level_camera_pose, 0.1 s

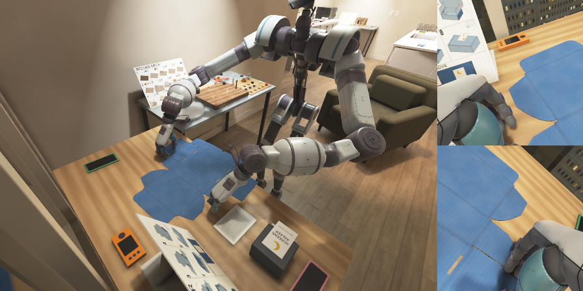R -238 724 873, 12 96 26, -61 28 -74, 30, tips 22 33 153, 30 83 154, 6 83 154. L 28 708 540, -9 96 28, 65 -15 74, 30, tips 21 -33 153, 30 -83 155, 5 -83 155. Base. Camera 751, 2 62 79, 100 -4 0
R441681468512596526439528426030t500500500i500500500m500500500 L507677385491596528565485574030t500500500i500500500m500500500 B500500500

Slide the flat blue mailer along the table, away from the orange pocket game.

R445682465512595527440529426032i501504502m500500501
